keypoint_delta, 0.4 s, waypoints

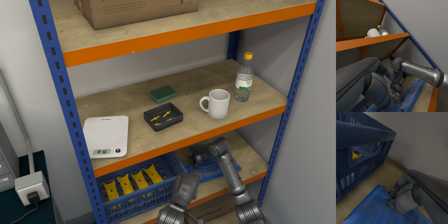R 112 1134 1004, -13 99 -5, -49 -2 87, 0, tips 18 44 148, 19 68 150, 8 52 88, -12 48 79, -25 46 71. L 104 969 756, 28 70 66, -28 71 -64, 25, tips 18 -26 148, 18 -86 149, 7 -52 89, -12 -48 79, -25 -46 71. Camera 1682, -1 62 79, 100 2 0

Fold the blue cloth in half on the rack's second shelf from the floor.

R503500496502501495497501503t500507500i501491499m499500499r500500499l500500500 L500500501499503496502496502t500501500i499500500m500500500r500500500l500500500
